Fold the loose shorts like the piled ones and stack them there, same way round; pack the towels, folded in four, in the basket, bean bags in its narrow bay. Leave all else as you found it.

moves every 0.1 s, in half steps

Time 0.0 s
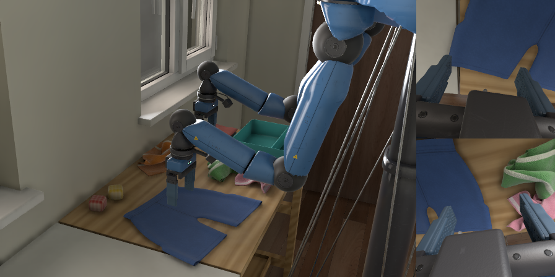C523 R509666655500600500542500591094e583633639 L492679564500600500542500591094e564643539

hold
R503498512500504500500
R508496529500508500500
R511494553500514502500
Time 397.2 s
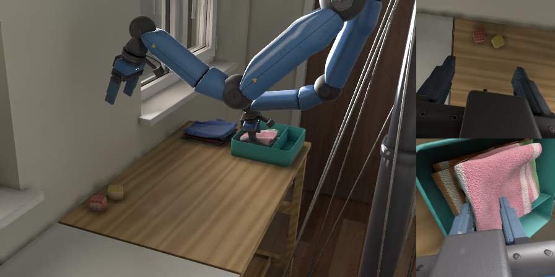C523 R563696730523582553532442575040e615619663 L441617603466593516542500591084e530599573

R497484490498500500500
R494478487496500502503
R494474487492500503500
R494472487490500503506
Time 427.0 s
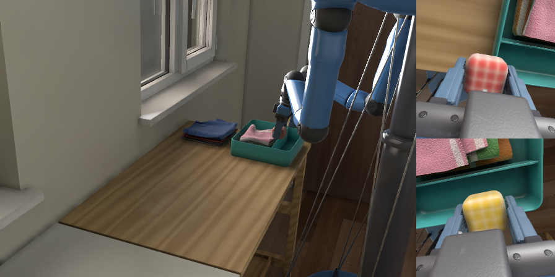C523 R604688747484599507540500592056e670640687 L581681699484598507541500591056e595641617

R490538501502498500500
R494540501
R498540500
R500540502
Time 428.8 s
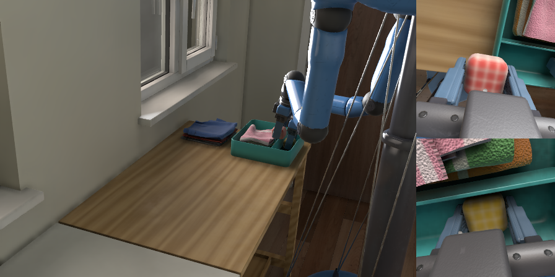C523 R603713747484599507539500592056e668640688 L581681699484598507541500591056e595641617

hold
hold
R500498500500500500510
R500500500500500500518
hold
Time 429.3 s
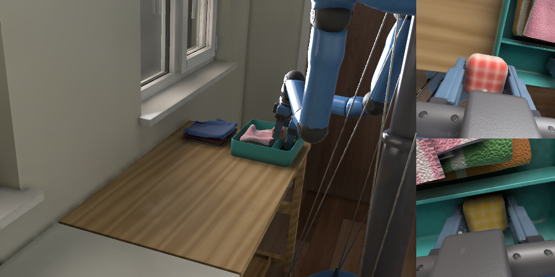C523 R604713747484599507539500592066e668640688 L581681699484598507541500591056e595641617

hold
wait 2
R500498498
R502494498
R502482500
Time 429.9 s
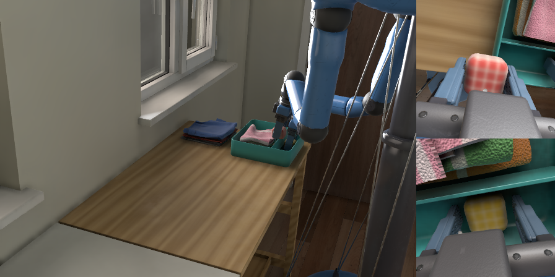C523 R603713747484599507539500592074e669640688 L581681699484598507541500591056e595641617

R502466500
R502450500
R502440500
R502436500
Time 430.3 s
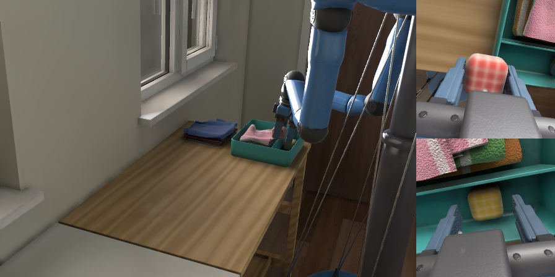C523 R604703747484598507539500592074e670640687 L581681699484598507541500591056e595641617

R502438502
R503444510498498500500
R506446517496496501500
R510448531494496501500
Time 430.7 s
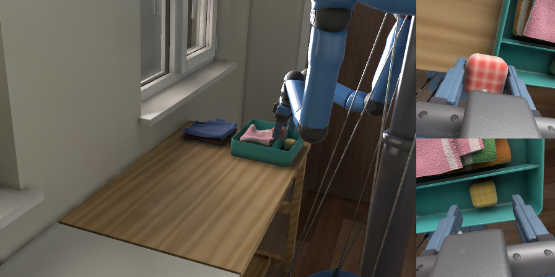C523 R605690749484598506538501592074e669640688 L581681699484598507541500591056e595641617

R516452544494496501500
R514458549492494503500
R512464547492492503500
R508468549492492503500
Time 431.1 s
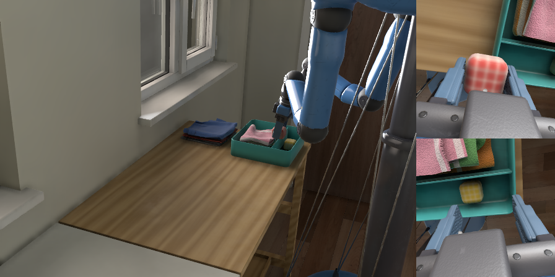C523 R608681758482598500535506594074e665638696 L581681699484598507541500591056e595641617

R505470554492490503500
R503474558492490503500
R501478558493492505500
R500484550495494505500
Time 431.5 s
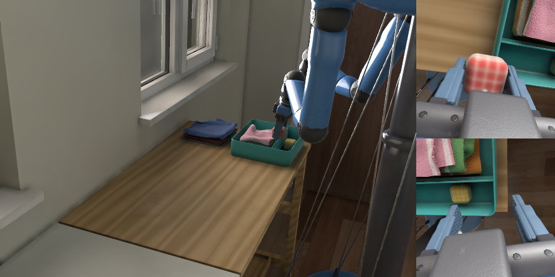C523 R609675772479597492527513595074e661633709 L581681699484598507541500591056e595641617

R501490536496494502500
R500494518
hold
hold
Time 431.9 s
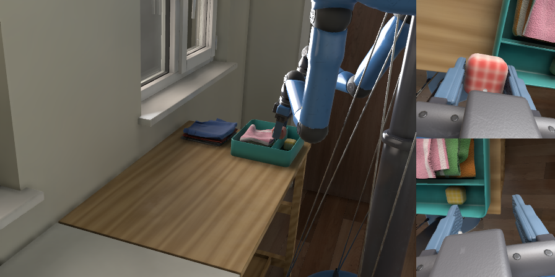C523 R609673777478597490524516596074e659631714 L581681699484598507541500591056e595641617

R500500498
hold
hold
R498500500
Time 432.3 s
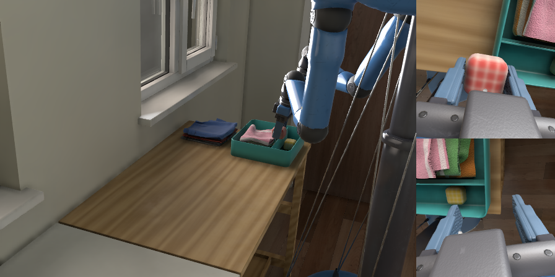C523 R609673776478597490524515596074e659631713 L581681699484598507541500591056e595641617

hold
hold
hold
L507500511
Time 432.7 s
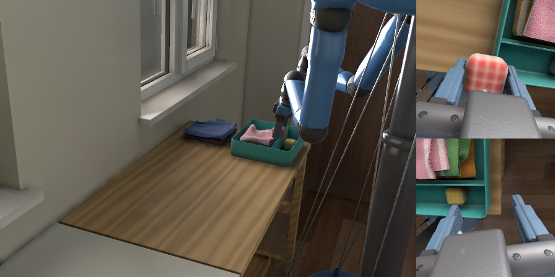C523 R608673776478597490524515596074e659631713 L581681699484598507541500591056e595641617

L513500525
L521500536
L526504543500498500500
L526506547
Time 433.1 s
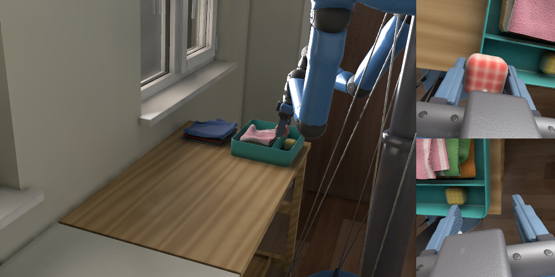C523 R608673777478597490524515596074e659631713 L586682707484598507540500592056e595640624

L524506543
L521508538
L519512536
L517522538
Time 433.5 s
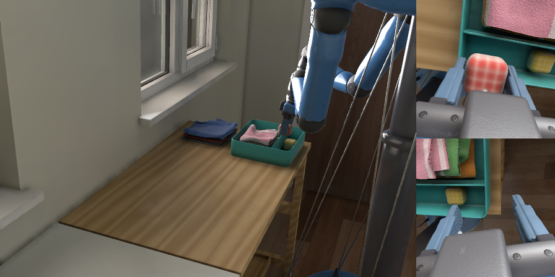C523 R608673776478597490524515596074e659631713 L590684716484598507540500592056e596638632

L517532536500498500500
L513540527
L508544519
L505546509
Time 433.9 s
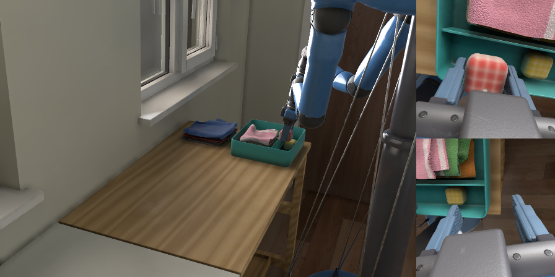C523 R608674777478597490524515596074e659631713 L593694722483598506539501592056e597636638

L502546502
L500548498
L498550498
L498552500
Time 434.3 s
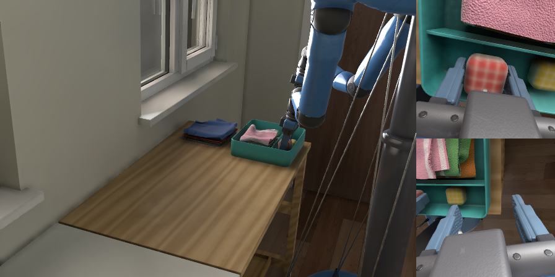C523 R608673776478597490524515596074e659631713 L593704722483598506539501592056e597636639

L500548500
L500538500
L500526500
L500512500
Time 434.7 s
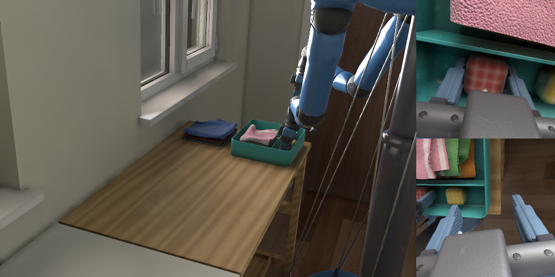C523 R608674777478597490524515596074e659631713 L593713722484598506539501592056e597635641

hold
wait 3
L502500500
L504500499
hold
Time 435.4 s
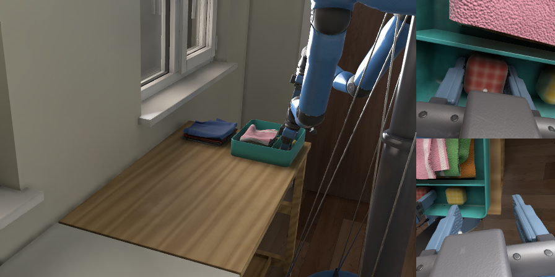C523 R608673777478597490524515596074e659631713 L593713722484598506539500592056e597635641

L500498500
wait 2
L500500500500500500510
L500502500500500500518
hold
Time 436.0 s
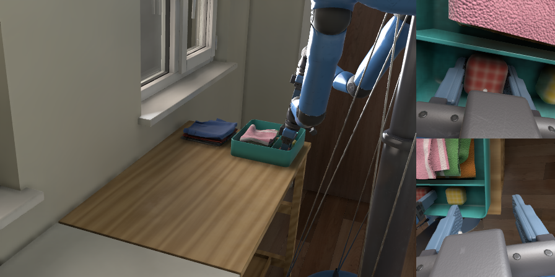C523 R608673777478597490524515596074e659631713 L593713722484598506539501592056e597635641

hold
hold
hold
hold
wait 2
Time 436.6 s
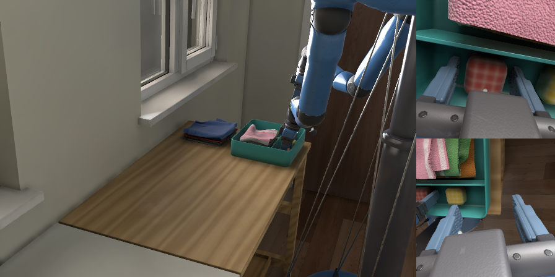C523 R608673777478597490524515596074e659631713 L593713722484598506539500592074e597635641

hold
L500496500
L500492500
L502482498
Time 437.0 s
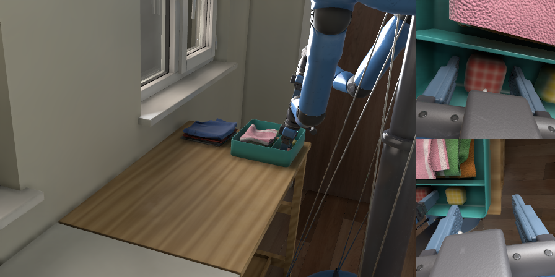C523 R608673777478597490524515596074e659631713 L593712722484598506539500592074e597635641

L502470498
L502450500
L502436500
L502430500
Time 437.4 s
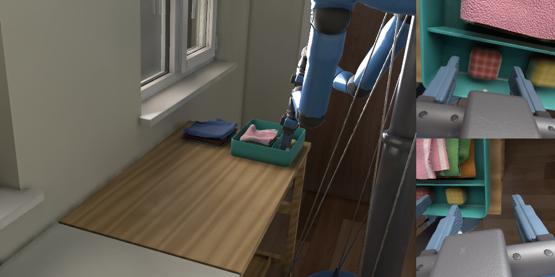C523 R608673776478597490524515596074e659631714 L593700722484598507539500592074e597636639

L500430498500500500503
L499432496
L499432494500500500505
L497432490
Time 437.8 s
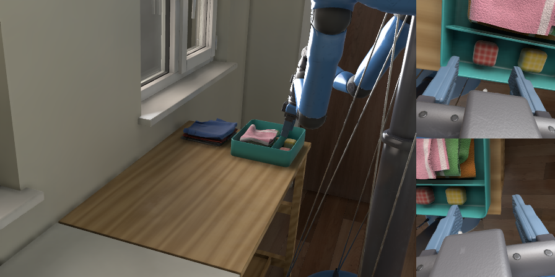C523 R608673777478597490524515596074e659631714 L593685721484598507539499592077e597636637

L494434485498500500506
L494448487
L497462490
L499480494
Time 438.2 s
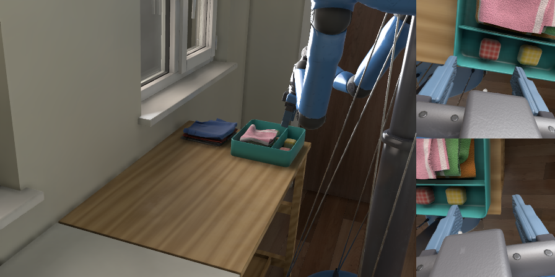C523 R608673776478597490524515596074e659631714 L592675718484598507539500592080e597637637

L500494498500500500500
hold
hold
R498498500500496502500 L497492490500502502500
R494496501501488506500 L493482479502506504500
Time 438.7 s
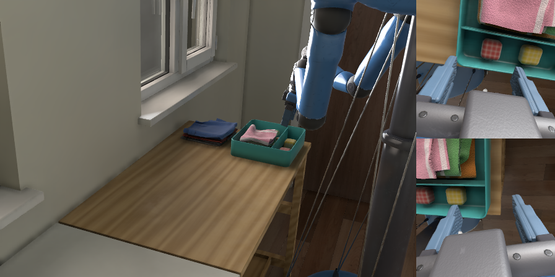C523 R608673777477597490522515596074e659631714 L592673717483598507540500591080e597637636

R492492501503482510500 L490472465503510506500
R490490501503478512500 L486466455503512506500
R490490501503474512500 L482466452503514508500
R490492501504474514503 L480470452503514508500
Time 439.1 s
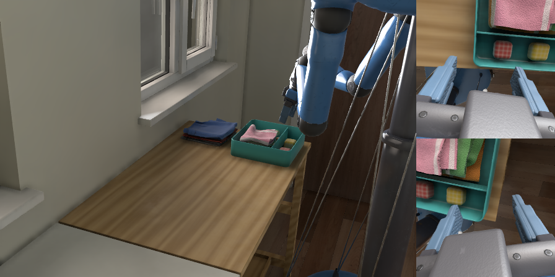C523 R606671777471595487503514599074e659630715 L589666707479597512549500587080e596639628

R490492501502474514500 L480476452503512508500
R490490501502474514500 L478482452503512508500
R490490503504476514500 L476486453505512505500
R490492501503476512500 L476490451505512505500
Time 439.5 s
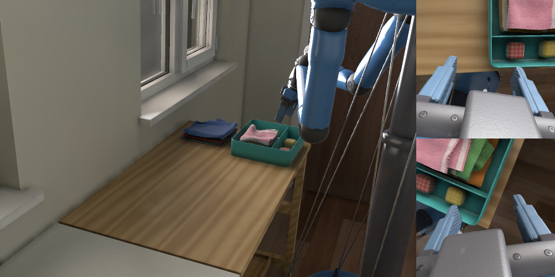C523 R604670778464592483482511598077e660630717 L584662697476596518557499582080e596641616

R488490500503474512500 L476490451505512507500
R490490501504474514500 L473490449505512507500
R490492501504476514500 L473492449505510505500
R490490501504476514503 L473494449505510505500
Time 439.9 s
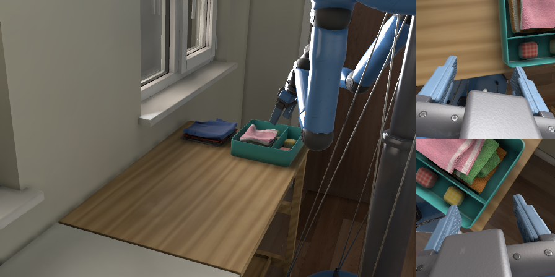C523 R601668778460589478465507593077e659628719 L579661687474594523564499577080e595641602

R492490501503476512500 L471494447503512508500
R492492501502476512500 L473496449503512508500
R492492501501480510500 L479498458505508505500
R496494501501486508500 L484498470502506504500
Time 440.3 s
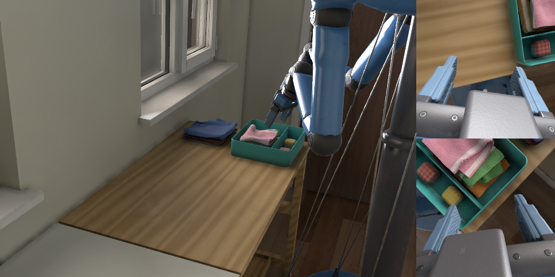C523 R600666778456586473449501586080e658626722 L573660676472592528570500571080e598638587

R498498500501492504500 L492498483
hold
hold
hold
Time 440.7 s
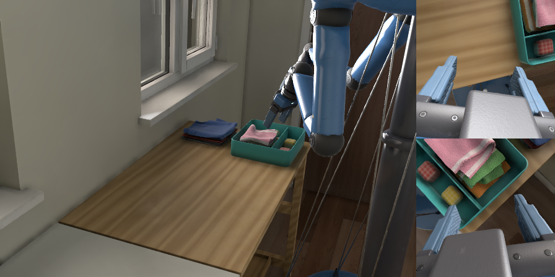C523 R599666778456585471445500584080e658626723 L572659674471591529571500570080e599637584

hold
R500498498
hold
L500500500
hold
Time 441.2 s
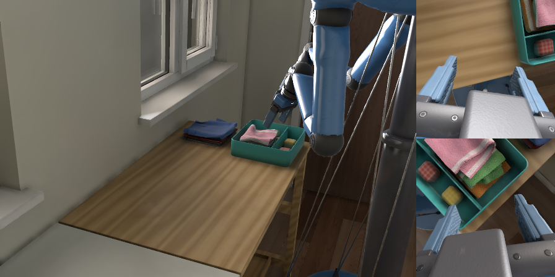C523 R599666778456585471446500584080e658626723 L572659674471591528571500570080e599637585

hold
hold
hold
hold
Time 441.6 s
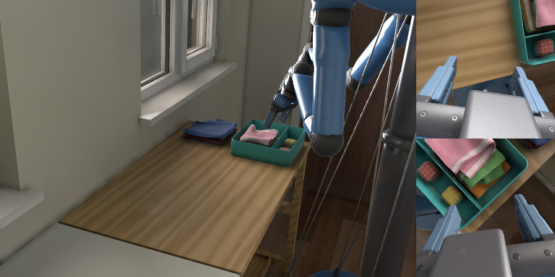C523 R599666778456585471446500584080e658626723 L572660674471591528571500571080e599637585

hold
hold
hold
hold
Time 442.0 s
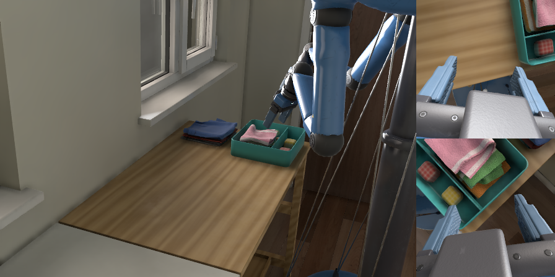C523 R599666778456585471446500584080e658626723 L572659674471591528571500571080e599637585

done
